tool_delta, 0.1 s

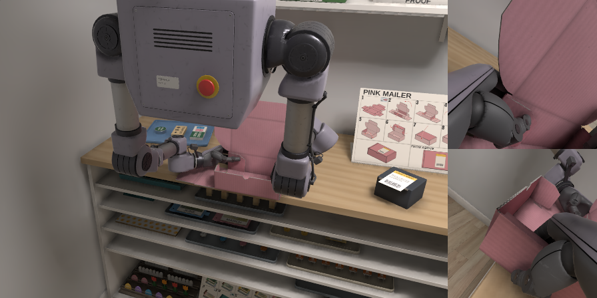R 213 713 1159, -6 100 -4, -97 -5 22, 5, tips 16 40 123, 22 61 125, 5 60 125, -12 58 122, -30 57 110. L 59 678 1290, 94 19 -28, -31 13 -94, 2, tips 17 -48 120, 22 -67 125, 5 -64 125, -12 -62 122, -31 -62 110. Base. Camera 1593, 0 44 90, 100 -1 0

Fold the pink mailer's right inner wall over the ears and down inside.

R501499500500500500499t500502499i500500500m500500500r500501500l500501500 L494505502499499498498t503473483i498525491m500511496r501506498l500500500 B500500500
